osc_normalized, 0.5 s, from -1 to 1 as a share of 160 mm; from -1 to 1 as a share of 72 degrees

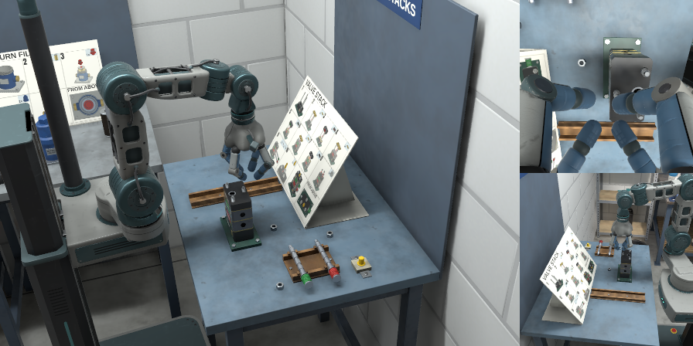R 384 -135 188, 0 0 -100, -66 75 0, 33, tips 0 -30 152, 22 0 149, 0 22 149, -21 0 149. Base. Camera 3 -1466 1080, 25 80 -54, 94 -33 -5

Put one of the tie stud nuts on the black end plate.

[0.308, -0.020, -0.214, -0.005, -0.003, 0.016, 0.60, 0.000, -0.051, 0.068, 0.130, 0.000, 0.125, 0.000, 0.130, 0.125, -0.136, 0.000, 0.125, 0.000, 0.000, 0.000]
